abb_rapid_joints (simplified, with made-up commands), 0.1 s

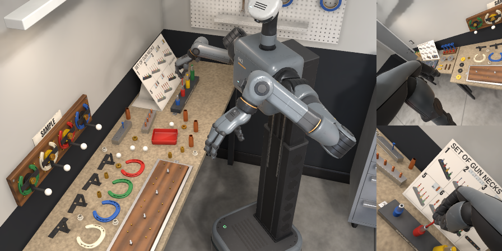R joints -46 12 50 122 49 -61 -10, 144 -623 1027, 0 -1 -100, 82 -58 1, 0, tips 16 48 122, 24 54 125, 6 49 123, -13 42 56. L joints 14 85 27 123 86 -96 34, 471 384 1430, 0 0 -100, -100 0 0, 96, tips 17 13 122, 29 -106 123, 6 -107 125, -18 -107 121. Torso joints 856. Base. Camera 1005 1250 2318, -33 -71 -63, -89 45 -3
T_ROB_R: MoveAbsJ [-45.9,12.2,50.2,121.5,48.9,-61.3,-9.8], v10, fine, tool0;
T_ROB_R: g_MoveTo 0.0;
T_ROB_R: Set_thumb [16.2,47.7,121.8];
T_ROB_R: Set_index [24.1,54.0,124.6];
T_ROB_R: Set_middle [5.6,48.8,122.9];
T_ROB_R: Set_ring [-13.5,42.2,56.5];
T_ROB_L: MoveAbsJ [13.8,84.8,27.3,122.7,86.1,-96.5,33.7], v10, fine, tool0;
T_ROB_L: g_MoveTo 96.0;
T_ROB_L: Set_thumb [16.9,12.7,121.9];
T_ROB_L: Set_index [29.1,-106.0,123.5];
T_ROB_L: Set_middle [5.6,-106.9,124.6];
T_ROB_L: Set_ring [-18.0,-107.0,121.0];
Set_torso [856.0];
Set_base [0.0,0.0,0.0];

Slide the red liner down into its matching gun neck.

T_ROB_R: MoveAbsJ [-44.8,11.9,48.6,118.4,48.0,-59.6,-11.1], v150, fine, tool0;
T_ROB_R: Set_thumb [24.3,84.4,96.5];
T_ROB_R: Set_index [22.1,30.6,112.4];
T_ROB_R: Set_middle [5.6,31.1,111.2];
T_ROB_R: Set_ring [-13.4,42.5,56.0];
T_ROB_L: MoveAbsJ [14.4,85.5,26.5,122.8,86.4,-96.2,34.2], v40, fine, tool0;
